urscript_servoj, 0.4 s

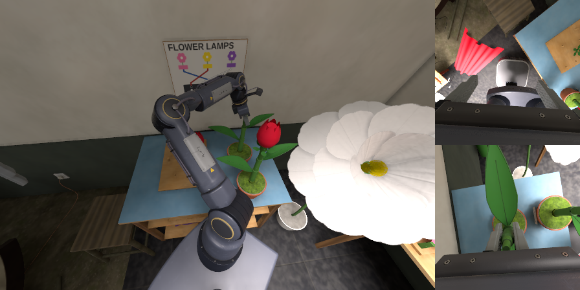R joints -2 50 -109 84 36 74 50, 227 -628 332, -29 -23 -93, -60 80 0, 19. L joints -34 22 -3 59 -17 108 27, 432 108 537, 0 0 -100, 0 -100 0, 110. Torso joints 533. Base. Head -55 48. Camera 18 -66 805, 38 -55 -75, -82 -57 0
servoj([-0.0372, 0.8791, -1.9022, 1.4710, 0.6231, 1.2865, 0.8734]) # right
rq_move(211) # right
servoj([-0.5907, 0.3853, -0.0582, 1.0350, -0.2931, 1.8923, 0.4654]) # left
rq_move(0) # left
set_torso([0.533])
set_base([0.000, 0.000, 0.0000])
set_head([-0.9618, 0.8427])

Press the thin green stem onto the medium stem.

servoj([-0.0313, 0.8882, -1.8836, 1.4908, 0.6333, 1.2618, 0.8729]) # right
rq_move(237) # right
servoj([-0.5910, 0.3862, -0.0582, 1.0338, -0.2932, 1.8929, 0.4656]) # left
set_base([0.000, 0.000, 0.0002])
